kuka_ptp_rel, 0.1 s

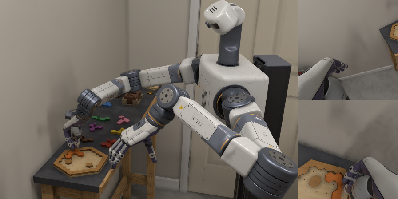R joints 70 29 -76 91 45 -96 96, 608 -140 903, -11 12 -99, 77 -62 -16, 0, tips 14 40 124, 23 53 125, 6 51 125, -10 42 60, -22 40 54. L joints 73 85 -50 141 77 -84 55, 400 300 1090, 0 0 -100, -100 0 0, 96, tips 15 12 123, 21 -106 124, 4 -106 125, -13 -107 122, -28 -104 102. Torso joints 696. Base. Camera 472 1265 1672, -11 -92 -38, -99 11 2

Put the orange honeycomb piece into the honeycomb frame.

R: PTP_REL {A1 0.12, A2 0.08, A3 -0.12, A4 0.56, A5 -0.42, A6 -0.27, A7 0.34}
R: SET_index({index_x 0.5, index_y 1.1, index_z 0.0})
L: PTP_REL {A1 0.01, A2 0.07, A3 0.02, A4 0.05, A5 0.04, A6 0.04, A7 0.00}
